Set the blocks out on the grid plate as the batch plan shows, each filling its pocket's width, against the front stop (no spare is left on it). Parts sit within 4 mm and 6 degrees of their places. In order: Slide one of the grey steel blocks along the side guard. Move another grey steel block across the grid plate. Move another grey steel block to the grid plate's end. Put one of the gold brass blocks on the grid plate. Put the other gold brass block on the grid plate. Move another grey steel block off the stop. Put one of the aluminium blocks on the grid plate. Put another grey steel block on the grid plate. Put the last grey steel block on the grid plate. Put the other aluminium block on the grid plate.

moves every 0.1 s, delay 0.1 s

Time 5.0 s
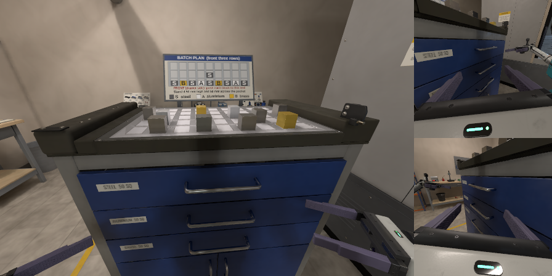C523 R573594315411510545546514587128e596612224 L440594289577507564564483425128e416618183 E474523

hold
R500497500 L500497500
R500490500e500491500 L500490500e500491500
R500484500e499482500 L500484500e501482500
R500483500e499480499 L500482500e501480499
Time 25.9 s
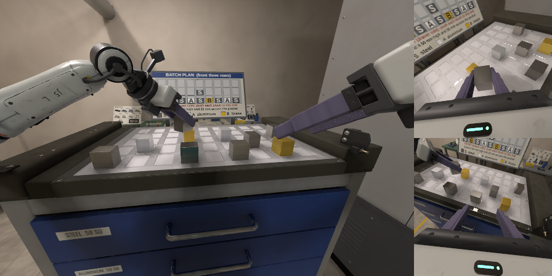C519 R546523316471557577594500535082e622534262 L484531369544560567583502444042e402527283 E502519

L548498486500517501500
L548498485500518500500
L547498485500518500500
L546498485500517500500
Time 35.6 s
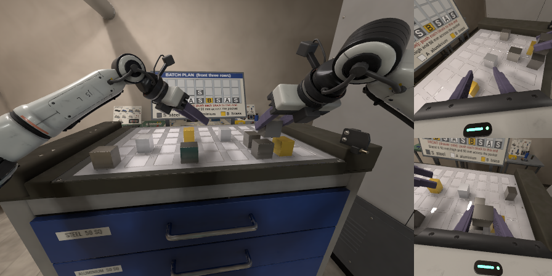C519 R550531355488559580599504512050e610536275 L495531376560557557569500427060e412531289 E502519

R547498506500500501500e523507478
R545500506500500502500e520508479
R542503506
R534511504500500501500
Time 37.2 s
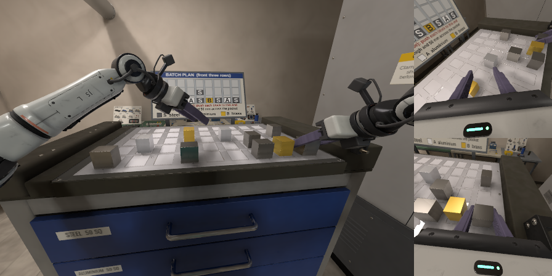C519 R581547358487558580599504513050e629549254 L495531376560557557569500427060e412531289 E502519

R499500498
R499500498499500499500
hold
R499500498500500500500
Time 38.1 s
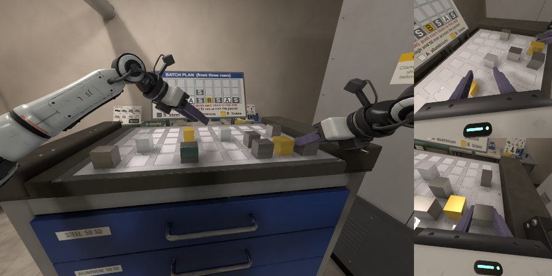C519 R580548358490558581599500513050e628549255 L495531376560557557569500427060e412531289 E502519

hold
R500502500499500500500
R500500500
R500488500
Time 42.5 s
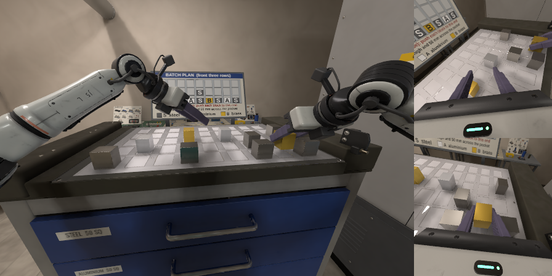C519 R562542359490559580599500512042e619544267 L495531376560557557569500427060e412531289 E502519

hold
R500498499
hold
R497493498501498500500
R493484497501493500500
R488477497500489499500
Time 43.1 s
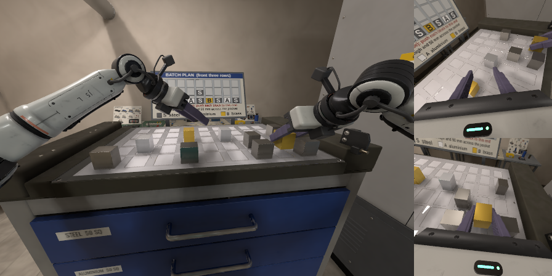C519 R561542359490559580599500512042e619544268 L495531376560557557569500427060e412531289 E502519

R484477497500485499500
R482481496500483499500
R482487495500482500500
R482491495500482500500
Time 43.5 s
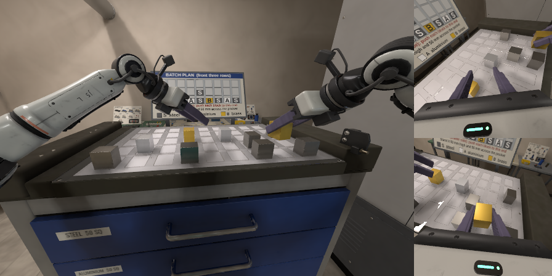C519 R555533357473560576594499534042e617541269 L495531376560557557569500427060e412531289 E502519

R482494495500483499500
R482496495500483499500
R482497494500483499500
R483498494500483499500
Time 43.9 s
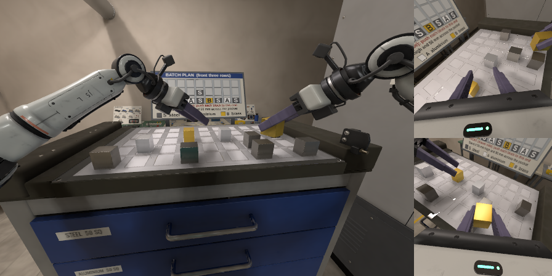C519 R547531356454560565581499559042e615542271 L495531376560557557569500427060e412531289 E502519

R483498494500482499500
R483498494500482500500
R483498494500483500500
R484498494500483499500
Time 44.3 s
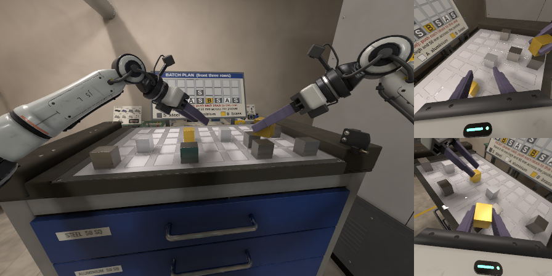C519 R539532354439561550562498579042e611542275 L495531376559557557569500427060e412531289 E502519

R484497493500483499500
R484497493500483499500
R485498494500483499500
R485498494500483499500
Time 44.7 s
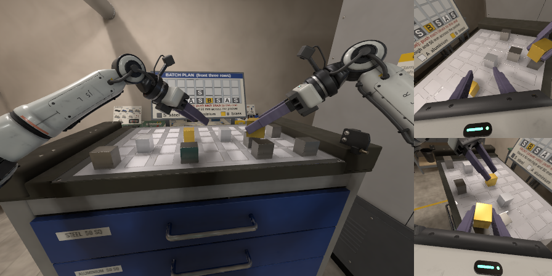C519 R532532351429563531539498592042e604541280 L495531376559557557569500427060e412531289 E502519

R486500494500484499500
R487501494500484499500
R487503494499484499500
R487507493499485500500
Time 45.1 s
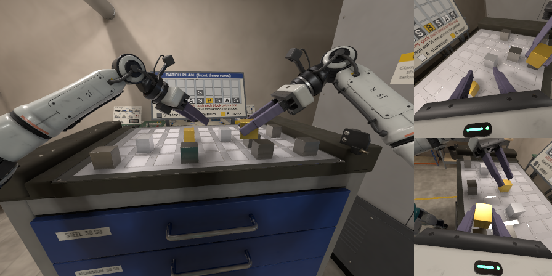C519 R526532349424564511513498599042e594537285 L495531376559557557569500427060e412531289 E502519

R489513494500487500500
R492520496500489499500
R494524497500491499500
R496522497500495500500
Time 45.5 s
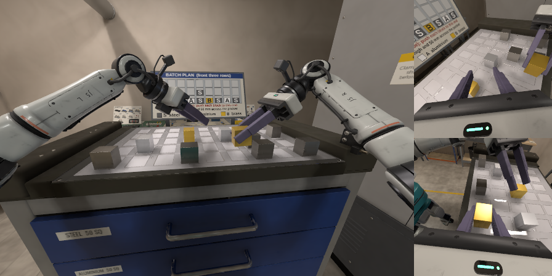C519 R521539347424565494492499600042e585537289 L495531376559557557569500427060e412531289 E502519

R499516497500498500500
R501508498
R500502498
R499499496
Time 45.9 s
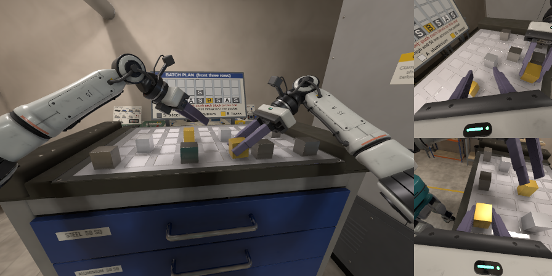C519 R519547346424565491487500599042e586542289 L495531376560557557569500427060e412531289 E502519

R497498494
R498498493499500503500
R499498494499500506500
R500498496499500507500
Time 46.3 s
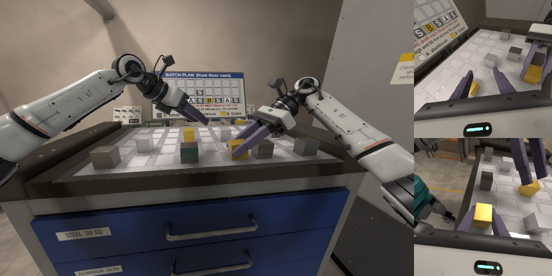C519 R519548344424564491488500599042e588544289 L495531376560557557569500427060e412531289 E502519

R501498498
hold
hold
hold
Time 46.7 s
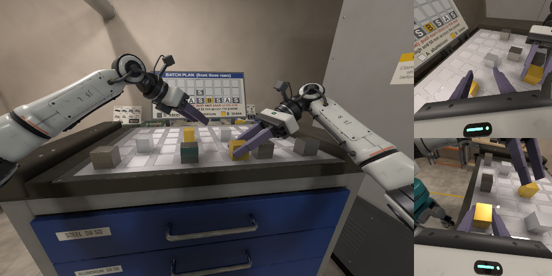C519 R519548344420559490488500599042e590547288 L495531376560557557569500427060e412531289 E502519

R500500498500500500518
hold
hold
hold
R500502500499500500500
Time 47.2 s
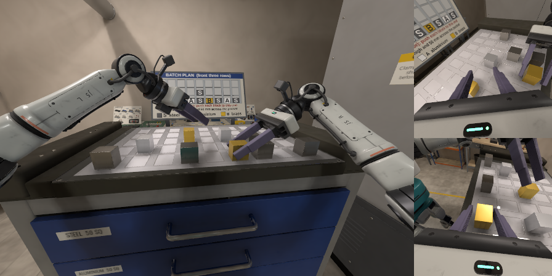C519 R519548344419558490487499599060e590548288 L495531376560557557569500427060e412531289 E502519

hold
R500499500 L500500501499499500500
R501486499500502500500 L498500501500495500500
R502473499500505500500 L496501502500491500500
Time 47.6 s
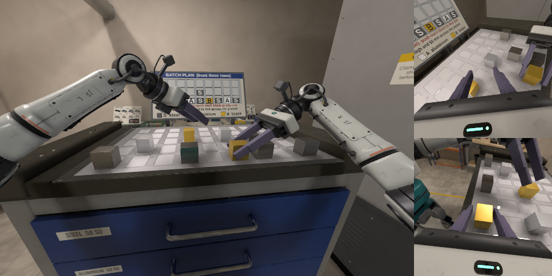C519 R519548344419558490487500599060e590547288 L495531376559557557569500428060e412531289 E502519

R505467499500510500500 L494502504500487500500
R508469499500515500500 L494502505501484500500
R510479499500517500500 L494502505501483500500
R510488499500518501500 L493503504500483500500
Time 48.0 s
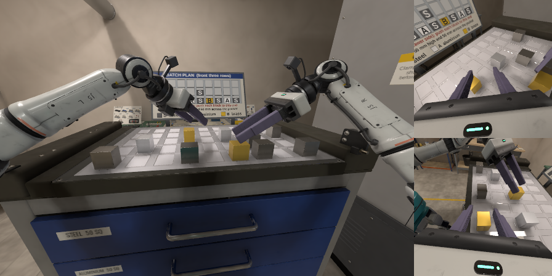C519 R522534343419558505505500600060e594542286 L492532378545557569583500445060e411528288 E502519

R510494499500519501500 L492504504500483500500
R510496498500518501500 L492503505500483500500
R508497498500515501500 L492502504500483500500
R506498499500511501500 L492502504500483500500
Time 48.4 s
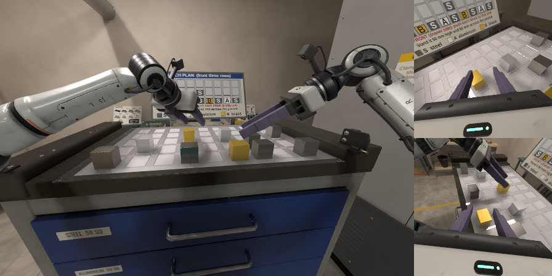C519 R526531342423558527533500594060e606545280 L488533380526557578595500468060e413525288 E502519

R503499500500506500500 L492504504500482500500
L492503504500482500500e518489501
L492502503500483500500
L492502502500484500500
